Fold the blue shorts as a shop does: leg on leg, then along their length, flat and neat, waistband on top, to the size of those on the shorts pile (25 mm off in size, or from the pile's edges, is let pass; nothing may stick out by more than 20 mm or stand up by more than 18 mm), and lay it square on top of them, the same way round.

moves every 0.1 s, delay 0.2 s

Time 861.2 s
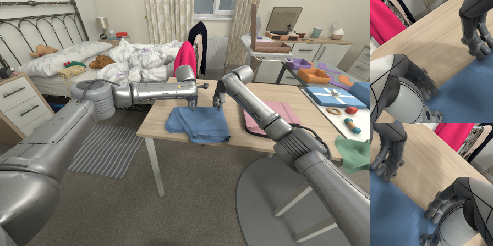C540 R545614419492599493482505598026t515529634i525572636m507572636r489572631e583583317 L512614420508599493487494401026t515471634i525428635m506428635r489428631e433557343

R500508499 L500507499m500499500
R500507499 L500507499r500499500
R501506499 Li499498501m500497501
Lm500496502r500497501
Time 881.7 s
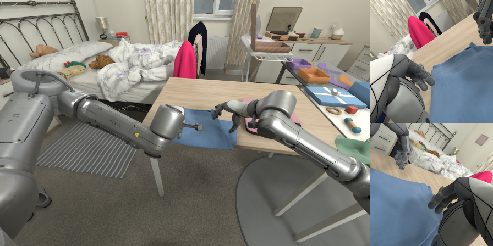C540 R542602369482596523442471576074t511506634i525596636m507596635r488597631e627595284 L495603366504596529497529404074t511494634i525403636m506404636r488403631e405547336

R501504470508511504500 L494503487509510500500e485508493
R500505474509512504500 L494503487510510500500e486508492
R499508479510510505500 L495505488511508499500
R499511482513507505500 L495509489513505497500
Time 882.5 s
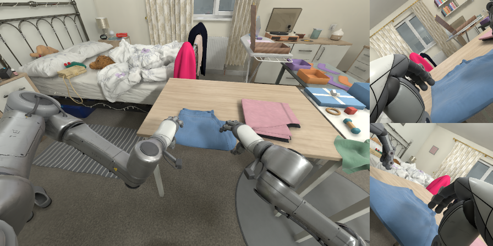C540 R543607349479581555471441576075t511505634i525596636m507596635r488597631e619626254 L492608357516581556478559422075t511495634i525403636m506404636r488403631e395562330

R500513497507501502500 L499510496507501497500
hold
hold
hold
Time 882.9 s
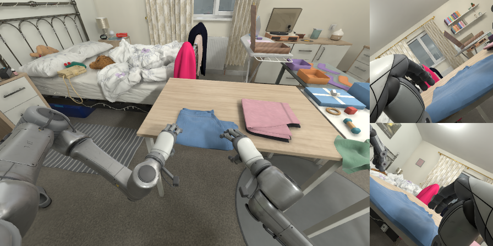C540 R543613347477571567477429567075t511505634i525596636m507596635r489597631e610637237 L491614355521570568480571433075t511495634i525403636m506404636r488403631e396572329

R500500499
hold
R499500499 L500500499
R500503499502500501500 L500503499502500500500
R500508499504500501500 L500508500504500499500
R500513501507500502500 L501513501507500498500
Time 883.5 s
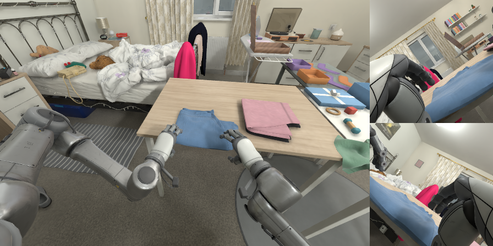C540 R543614348477570568477428566075t511505634i525596636m507596635r489597631e609637236 L491614355522569569480572434075t511495634i525403636m506404636r488403631e396572328

R500516503509500503500 L502516502509500497500e509517500
R499514507508500503500 L503514506508500498500
R497510511505500502500 L505510511505500499500
R495505515 L505505514
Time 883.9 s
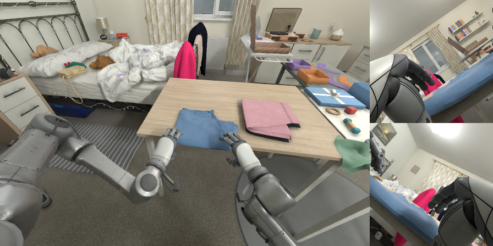C540 R543619349475563574479422559075t511505634i525596636m507596635r489597631e602642228 L492619356523562575482578440075t511495634i525403636m506404636r488403631e398578328

R494502515 L505502515
R495500512 L504500512
R496500509 L503499508e503496503
L501498504e503495503
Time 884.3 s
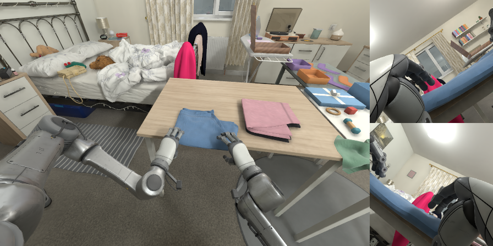C540 R541622354473559576481419556075t511505634i525596636m507596635r488597631e596644230 L494622362524559577482581444075t511495634i525403636m506404636r488403631e400579329

R499499501
hold
hold
Rt500501500i500499500m500498500r500498500 Lm500502500r500502500
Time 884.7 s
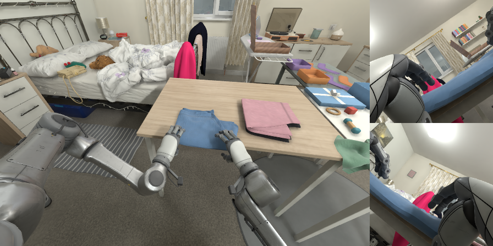C540 R540622357473559576481419556075t511505634i525596636m507596635r488597631e594645233 L494622364524559577482581444075t511495634i525403636m506404636r488403631e401578330

Rt501504500i500496500m500495500r500495500 Lt500498500i500503500m500505500r500505500
Rr500495500 Lr500505500
Rt501504500i500496500m500495500r500495500 Lt500498500i500503500m500505500r500505500
Rt501504500i500495500m500495500r500495500 Lt500497500i500504500m500505500r500505500
Rt501504500m500495500r500495500 Lm500505500r500505500
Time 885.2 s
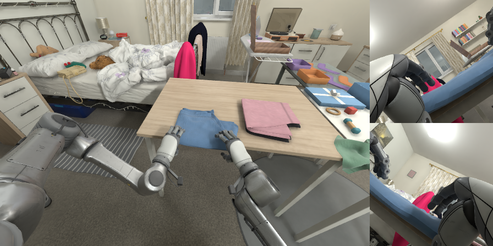C540 R540622357474559576481419556068t512508634i525593636m507592635r489593631e594645233 L494622364524559577482581444071t511494634i525405636m506408636r488407631e401578330

Rt501504500i500495500m500495500r500495500 Lt500497500i500504500m500505500r500505500
Rt501504500i500495500m500495500r500495500 Lt500497500i500504500m500506500r500505500
Rt501504500i500495500m500495500r500495500 Li500504500m500506500r500505500
Rt501504500i500495500m500495500r500495500 Lt501497500i500505500m500506500r500505500
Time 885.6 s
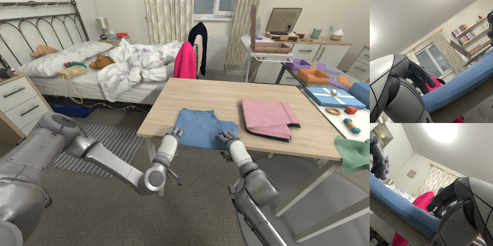C540 R540622357474559576481419556058t512513634i525588636m507586635r489587631e594645233 L494622364524559577482581444063t512491634i525410636m506414636r489413631e401578330

Rt501504500i500495500m500495500r500495500 Lt501496500i500505500m500506500r500505500
Rt501504500i500494500m500495500r500495500 Li500505500m500506500r500505500
Rt501504500i500494500m500495500r500495500 Lt501495500i500506500m500506500r500505500
Rt501504500i500494500m500495500r500495500 Lt501495500i500506500m500507500r500505500
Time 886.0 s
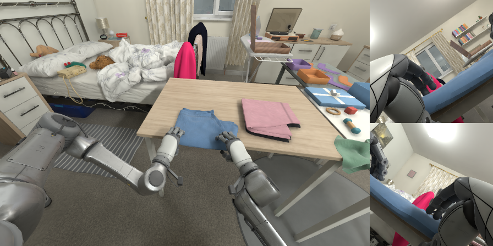C540 R540622357474559576481419556047t513518634i525581636m507580635r489580631e594645233 L494622364524559577482581444053t512487634i525416636m506421636r489420631e401578330

Rt501504500i500494500m500495500r500495500 Lt501494500i500506500m500507499r500505500
Rt501504500i500494500m500495500r500495500 Lt501494500i500506500m500507499r500505500
Rt501504500i500494500m500495500r500495500 Lt501494500i500507500m500507499r500505500
Rt501504500i500494500m500495500r500495500 Lt501494500i500507500m500506500r500505500
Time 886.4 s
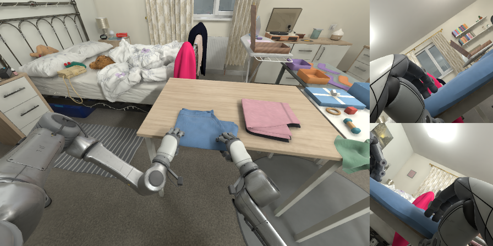C540 R540622357474559576481419556035t514522634i525574636m507574635r489574631e594645233 L494622364524559577482581444040t513481634i525423636m506427636r489426631e401578330

Rt501504501i500493500m500495500r500495500 Lt501494500i500507500m500506500r500505500
Rt501504501i500493500m500494500r500495500 Lt501494500i500507499m500507499r500505500
Rt501505500i499492499m500494499r500495500 Lt501494500i500508499m500508499r500505500
Rt501507500i499491499m500493499r500495500 Lt501493500i499507500m500503499r500505500
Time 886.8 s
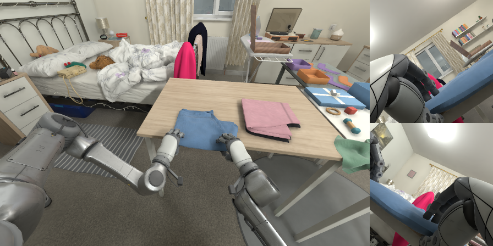C540 R540622357473559576481419556025t515527634i525567636m507569636r489568631e594645233 L494622364524559577482581444027t514475634i525430636m506433637r489432631e401578330

Rt501507500i499491499m500493499r500494500 Lt501493499i499507499r500505500
Rt501506500r500494500 Lt501492499i499509499r500505500
Rt501507500i499497499m499498499r500493499 Lt501493500i500505499r500506500
Rt501508499i499497498r500492499 Lr500506499
